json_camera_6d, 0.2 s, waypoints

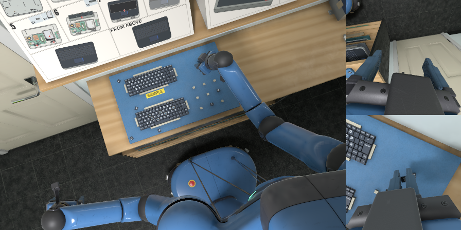R 121 -233 1335, -33 -10 94, 59 -79 13, 15. L -409 337 1141, -15 1 99, -99 1 -15, 94. Base. Camera 1342, -2 -17 -98
{"right": {"position": [0.121, -0.233, 1.335], "rotation": [-0.733, -0.601, -0.319, 0.595, -0.794, 0.129], "gripper": 0.015}, "left": {"position": [-0.409, 0.337, 1.141], "rotation": [0.012, 1.000, -0.012, -0.989, 0.010, -0.146], "gripper": 0.094}, "base": [0.000, 0.000, 0.000]}

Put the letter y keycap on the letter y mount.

{"right": {"position": [0.077, -0.188, 1.321], "rotation": [-0.646, -0.701, -0.303, 0.707, -0.699, 0.110], "gripper": 0.000}, "left": {"position": [-0.409, 0.337, 1.141], "rotation": [0.012, 1.000, -0.012, -0.989, 0.010, -0.145], "gripper": 0.094}, "base": [0.000, 0.000, 0.000]}
